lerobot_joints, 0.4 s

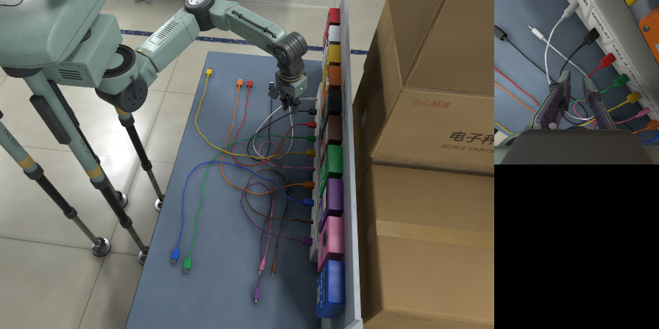R joints -65 101 81 105 -94 -96 -90, 725 119 113, 11 11 -99, 76 -65 1, 21. Torso joints 617. Base. Camera 693 -717 975, -8 56 -82, 99 14 0
{"j1.pos": -64.6, "j2.pos": 100.8, "j3.pos": 80.5, "j4.pos": 104.7, "j5.pos": -94.0, "j6.pos": -95.8, "j7.pos": -90.4, "grip.pos": 18, "t1.pos": 616.9, "forward.pos": 0.0, "left.pos": 0.0, "turn_left.pos": 0.0}

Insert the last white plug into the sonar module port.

{"j1.pos": -68.2, "j2.pos": 100.9, "j3.pos": 81.6, "j4.pos": 100.1, "j5.pos": -93.8, "j6.pos": -97.3, "j7.pos": -98.9, "grip.pos": 18, "t1.pos": 616.1, "forward.pos": 0.1, "left.pos": 0.0, "turn_left.pos": 0.0}
